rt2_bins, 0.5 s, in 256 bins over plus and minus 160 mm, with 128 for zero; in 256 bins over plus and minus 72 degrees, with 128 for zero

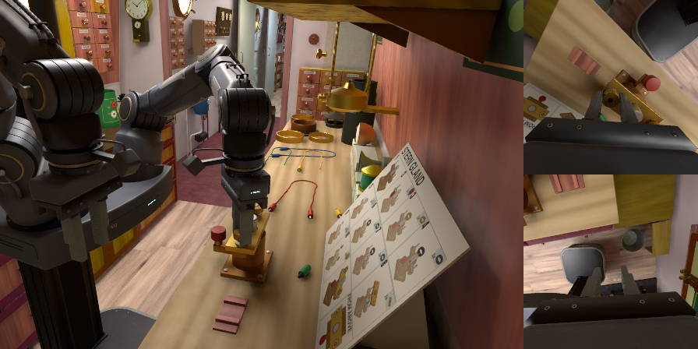R 372 -315 155, -1 0 -100, 6 -100 0, 33. L 533 -130 114, 0 0 -100, -69 72 0, 28. Base. Camera 750 -629 453, -32 87 -38, 93 36 4

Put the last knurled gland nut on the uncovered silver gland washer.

0 128 128 128 128 128 128 178 128 128 127 128 128 31 155 128 128 128
